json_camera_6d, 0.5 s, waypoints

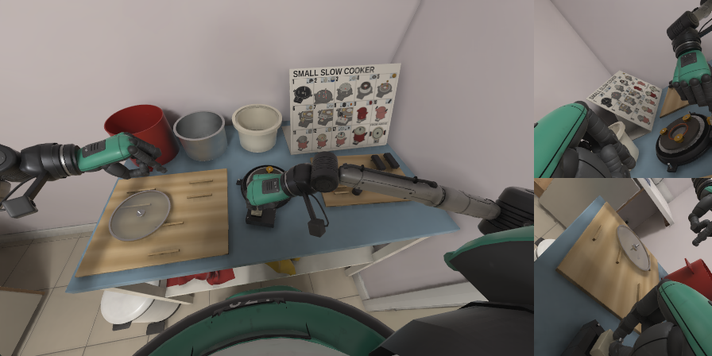R -26 80 489, -17 44 88, -99 -6 -16, 0, tips 15 39 124, 16 54 125, 6 45 62, -10 43 56, -22 42 51. L -254 -21 426, 49 30 82, -73 65 20, 0, tips 21 -44 80, 18 -48 124, 6 -43 74, -10 -40 66, -22 -39 60. Base. Head -9 48. Camera 513, 1 -62 -79
{"right": {"position": [-0.026, 0.080, 0.489], "rotation": [0.018, 0.897, -0.441, -0.985, -0.059, -0.161], "gripper": 0.000, "thumb": [0.015, 0.039, 0.124], "index": [0.016, 0.054, 0.125], "middle": [0.006, 0.045, 0.062], "ring": [-0.010, 0.043, 0.056], "little": [-0.022, 0.042, 0.051]}, "left": {"position": [-0.254, -0.021, 0.426], "rotation": [0.467, 0.699, -0.542, -0.733, 0.649, 0.204], "gripper": 0.000, "thumb": [0.021, -0.044, 0.080], "index": [0.018, -0.048, 0.124], "middle": [0.006, -0.043, 0.074], "ring": [-0.010, -0.040, 0.066], "little": [-0.022, -0.039, 0.060]}, "base": [0.000, 0.000, 0.000], "head": [-0.158, 0.846]}

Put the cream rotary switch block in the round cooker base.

{"right": {"position": [-0.024, 0.087, 0.491], "rotation": [0.014, 0.899, -0.438, -0.985, -0.064, -0.163], "gripper": 0.000, "thumb": [0.016, 0.048, 0.121], "index": [0.018, 0.045, 0.121], "middle": [0.006, 0.045, 0.062], "ring": [-0.010, 0.043, 0.056], "little": [-0.022, 0.042, 0.051]}, "left": {"position": [-0.254, -0.021, 0.426], "rotation": [0.475, 0.696, -0.538, -0.730, 0.653, 0.200], "gripper": 0.000, "thumb": [0.021, -0.044, 0.080], "index": [0.017, -0.047, 0.124], "middle": [0.007, -0.043, 0.074], "ring": [-0.010, -0.040, 0.066], "little": [-0.022, -0.039, 0.060]}, "base": [0.000, 0.000, 0.000], "head": [-0.150, 0.847]}
